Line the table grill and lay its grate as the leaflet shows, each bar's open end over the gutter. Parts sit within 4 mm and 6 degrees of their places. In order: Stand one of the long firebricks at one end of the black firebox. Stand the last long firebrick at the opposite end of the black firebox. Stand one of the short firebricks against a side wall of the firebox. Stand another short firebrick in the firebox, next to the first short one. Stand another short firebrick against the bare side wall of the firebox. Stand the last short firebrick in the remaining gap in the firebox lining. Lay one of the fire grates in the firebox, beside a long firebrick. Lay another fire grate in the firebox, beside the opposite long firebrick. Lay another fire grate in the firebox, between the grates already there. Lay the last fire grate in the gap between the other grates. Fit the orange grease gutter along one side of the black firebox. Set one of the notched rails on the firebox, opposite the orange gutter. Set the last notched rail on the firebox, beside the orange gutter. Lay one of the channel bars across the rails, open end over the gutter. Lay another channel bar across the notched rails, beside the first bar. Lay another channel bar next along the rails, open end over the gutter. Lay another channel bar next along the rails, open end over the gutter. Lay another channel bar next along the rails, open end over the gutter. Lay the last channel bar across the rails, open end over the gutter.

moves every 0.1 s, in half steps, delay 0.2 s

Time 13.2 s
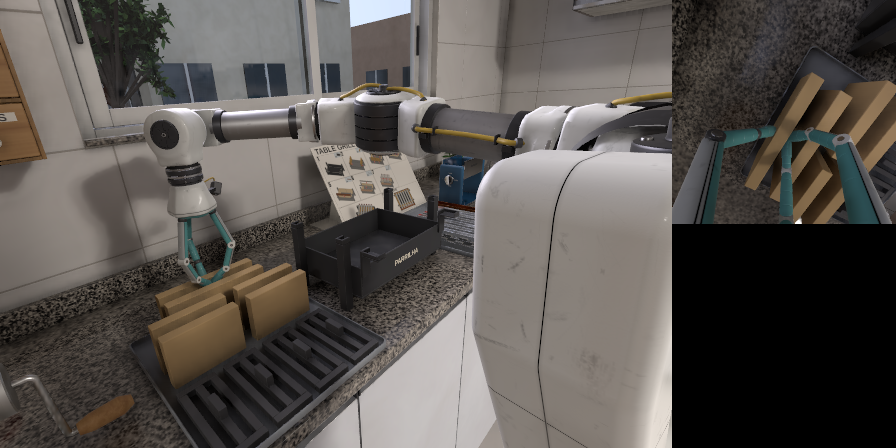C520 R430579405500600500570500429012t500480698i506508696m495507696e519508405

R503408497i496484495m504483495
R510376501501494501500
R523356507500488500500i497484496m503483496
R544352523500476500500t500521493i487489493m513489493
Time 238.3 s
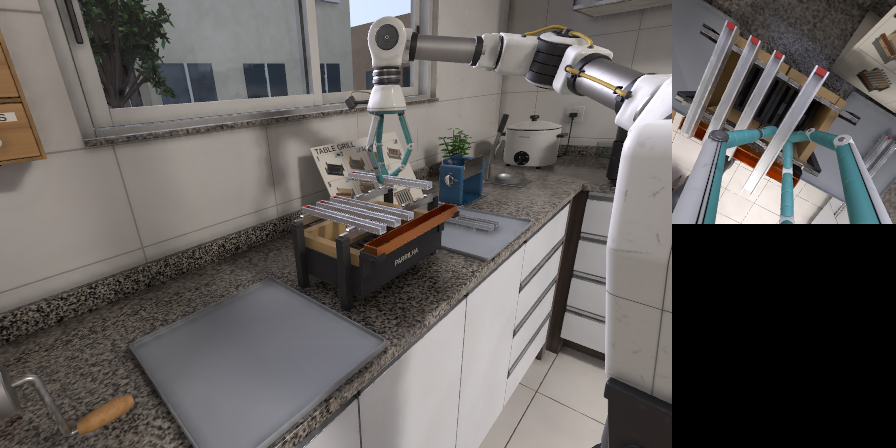C520 R524545452497600497571504570014t500482699i505510696m495510696e614488450

R498512493
R498504496
hold
hold
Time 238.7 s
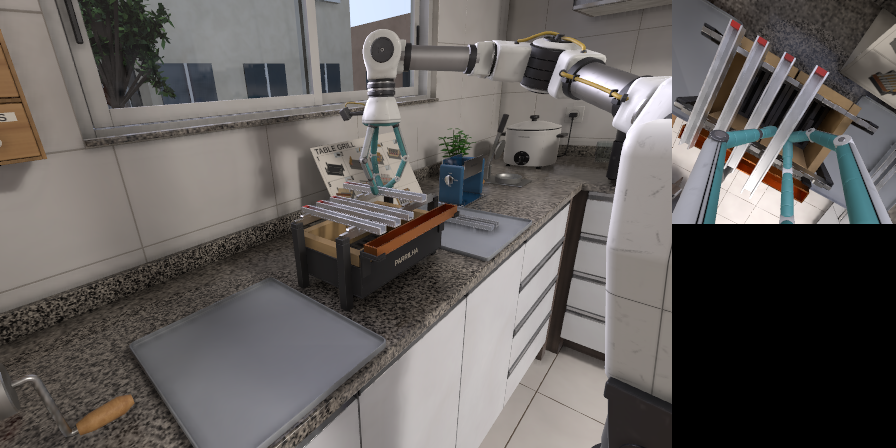C520 R522551450496600496571505570014t500482699i505510696m495510696e613490451

R500498497
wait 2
R498502496
R497508495
R497516495501500501500
R497520495
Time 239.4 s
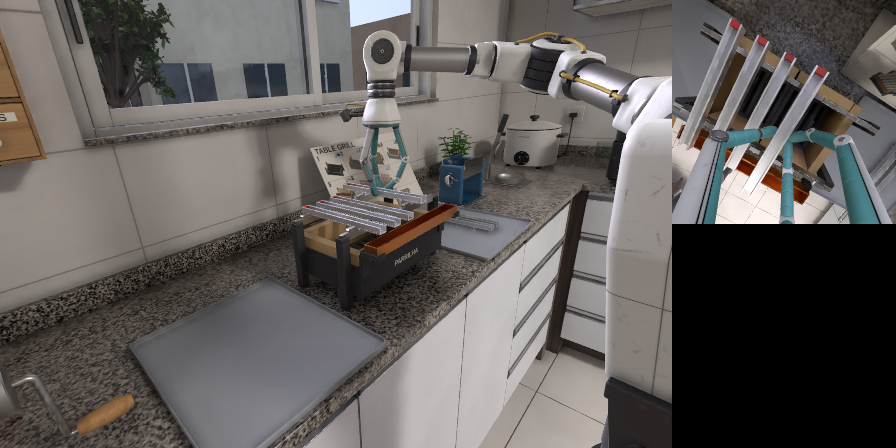C520 R522551450496600496571505570014t500482699i505510696m495510696e613490451

R498522496
R500522497
R500516497
R500510497
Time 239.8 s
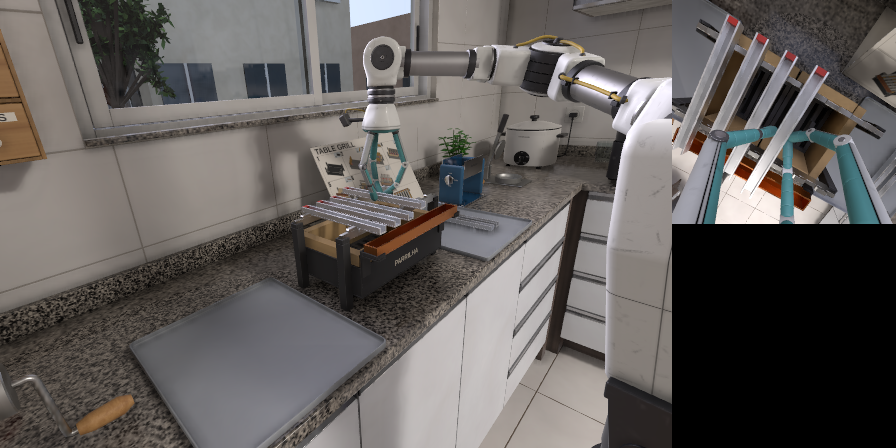C520 R521555449496600497571505570014t500482699i505510696m495510696e613492452

hold
hold
hold
hold
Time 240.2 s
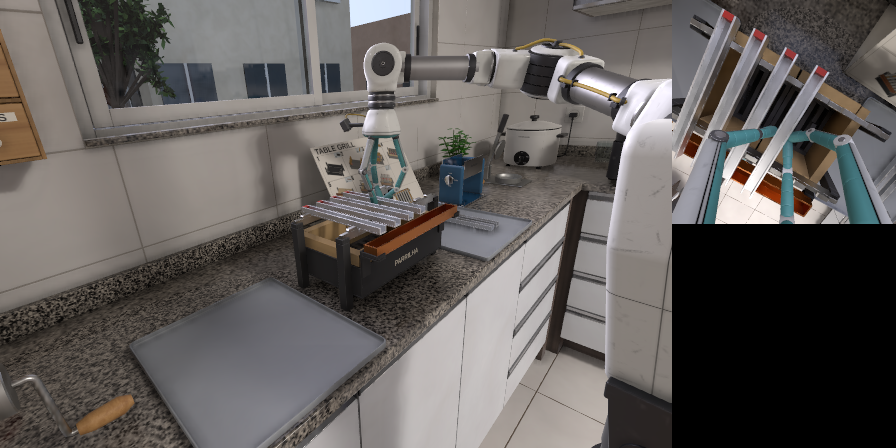C520 R521557450495600497571506570014t500482699i505510696m495510696e613493452

Rt500509497i496494498m504494498
Rt500500501i500500501m500500501
Rt500499500i501500500m499500500
Rt500499500i501501500m499501500
Rt500498499i502501499m498501499
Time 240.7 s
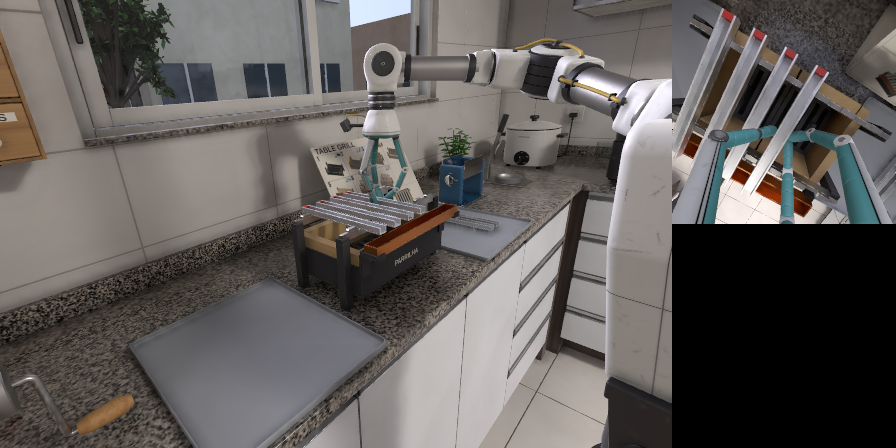C520 R521557450495600497571506570016t500481700i506511697m494511697e613493452

Rt500498500i503501500m497501500
Rt500495499i509502501m491502501
Rt500497500i510501502m490501502
Ri509501502m490501502
Ri506500502m494500502
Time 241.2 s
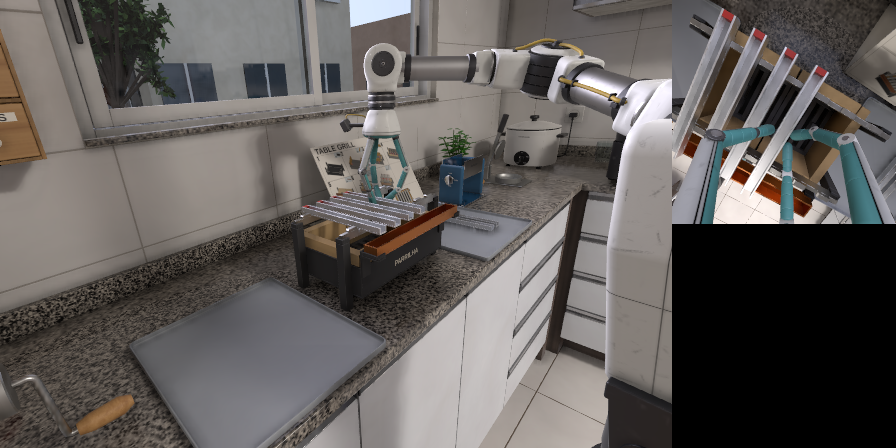C520 R521557450495600497571506570026t500476699i513512697m488512697e613493452

R500492497
R500480497m498500501
R506460502i501500500
R515438510
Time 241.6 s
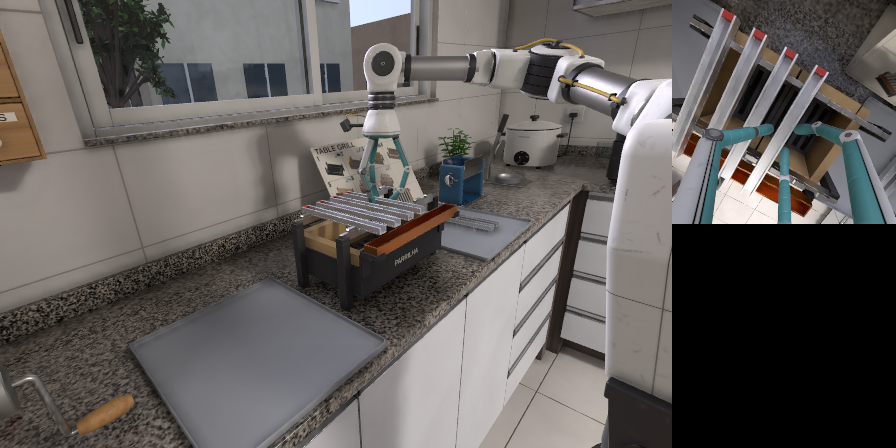C520 R521556450495600497571505570035t500476699i520512699m480513699e613493452

R534430528501500499500
R558438549
R578462569
R594490584e580506504
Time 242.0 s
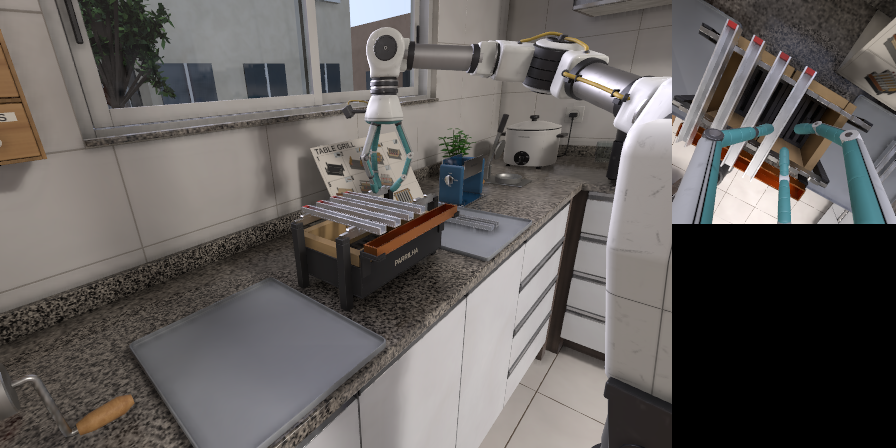C520 R525547453496600497571505570036t500476699i521513699m479513700e616489451

R600514592501500499500
R605534593503500497500
R605546593
R603554592
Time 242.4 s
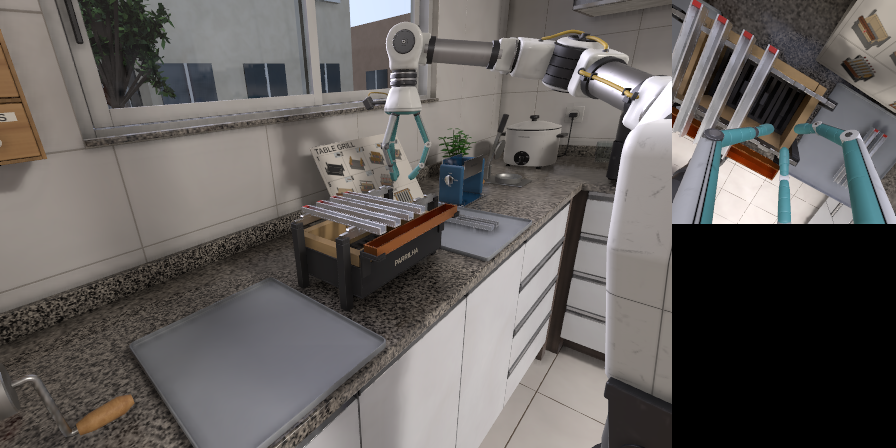C520 R538547465496600497571505570036t500476699i521513699m479513700e625490452

R602558593503500497500
R600560592503500497500
R600562589
R600564589503500497500e559534494
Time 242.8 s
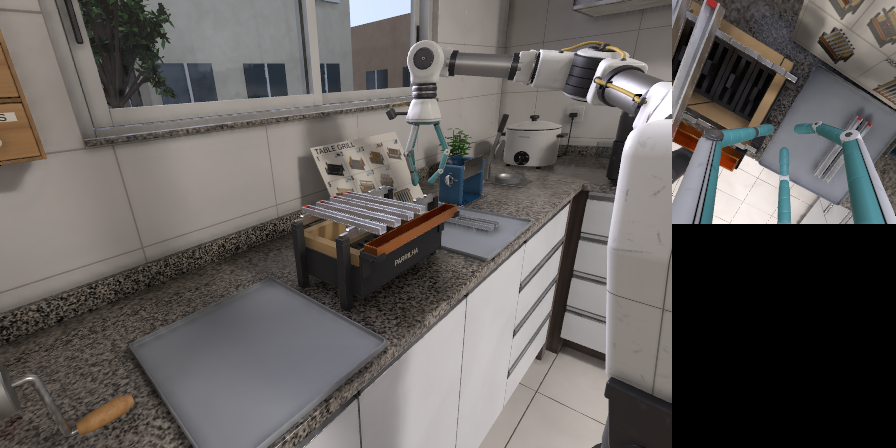C520 R556556482497600498571503570036t500476699i521513699m479513700e640497452

R599566588503500497500
R597570586
R596574585503500497500
R593582582
